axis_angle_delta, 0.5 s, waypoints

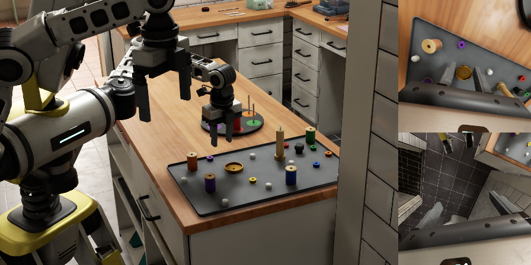R 403 5 432, 0 0 -100, 0 100 0, 110. L 180 493 88, -8 4 -100, 39 92 0, 41. Base. Camera 1071 -747 848, -56 71 -43, 80 60 -5

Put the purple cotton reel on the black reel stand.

right position: 0.0 0.0 0.0
left position: 6.1 -14.7 -1.0; rotation: 0.30 0.70 0.65 3.8
base: 0.0 0.0 0.0
